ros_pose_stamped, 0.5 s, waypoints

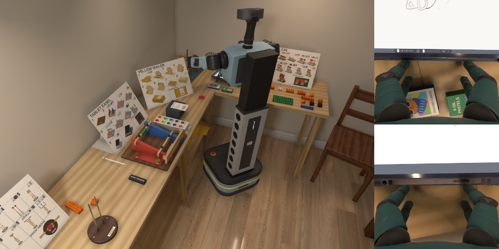R 560 -312 31, -14 19 -97, 84 55 -1, 100, tips 18 -59 131, 19 58 131, -19 58 131, -19 -58 131. L 402 -78 28, 13 -20 -97, -83 -56 0, 100, tips 18 58 131, 19 -58 131, -19 -58 131, -19 58 131. Base. Camera -1316 1054 1212, 70 -32 -64, -41 -91 1
right_pose: {position: {x: 0.5595, y: -0.3122, z: 0.0307}, orientation: {x: -0.472, y: -0.874, z: -0.053, w: 0.107}}
right_gripper: {position: 0.1002}
right_thumb: {thumb_x: 0.0178, thumb_y: -0.0586, thumb_z: 0.1310}
right_index: {index_x: 0.0186, index_y: 0.0578, index_z: 0.1312}
right_middle: {middle_x: -0.0186, middle_y: 0.0578, middle_z: 0.1313}
right_ring: {ring_x: -0.0186, ring_y: -0.0582, ring_z: 0.1311}
left_pose: {position: {x: 0.4019, y: -0.0776, z: 0.0276}, orientation: {x: 0.877, y: -0.466, z: 0.104, w: 0.058}}
left_gripper: {position: 0.0998}
left_thumb: {thumb_x: 0.0182, thumb_y: 0.0581, thumb_z: 0.1309}
left_index: {index_x: 0.0186, index_y: -0.0579, index_z: 0.1313}
left_middle: {middle_x: -0.0186, middle_y: -0.0582, middle_z: 0.1309}
left_ring: {ring_x: -0.0186, ring_y: 0.0580, ring_z: 0.1310}
base: {forward: 0.0000, left: 0.0000, turn_left: 0.000}

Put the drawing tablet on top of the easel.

right_pose: {position: {x: 0.5368, y: -0.2907, z: 0.0739}, orientation: {x: -0.486, y: -0.864, z: -0.063, w: 0.117}}
right_gripper: {position: 0.0987}
right_thumb: {thumb_x: 0.0238, thumb_y: -0.0585, thumb_z: 0.1311}
right_index: {index_x: 0.0186, index_y: 0.0561, index_z: 0.1318}
right_middle: {middle_x: -0.0186, middle_y: 0.0579, middle_z: 0.1309}
left_pose: {position: {x: 0.4019, y: -0.0653, z: 0.0751}, orientation: {x: 0.862, y: -0.490, z: 0.112, w: 0.067}}
left_gripper: {position: 0.1015}
left_thumb: {thumb_x: 0.0242, thumb_y: 0.0572, thumb_z: 0.1310}
left_index: {index_x: 0.0186, index_y: -0.0602, index_z: 0.1303}
left_middle: {middle_x: -0.0186, middle_y: -0.0578, middle_z: 0.1312}
left_ring: {ring_x: -0.0186, ring_y: 0.0579, ring_z: 0.1311}
base: {forward: 0.0001, left: -0.0001, turn_left: 0.000}
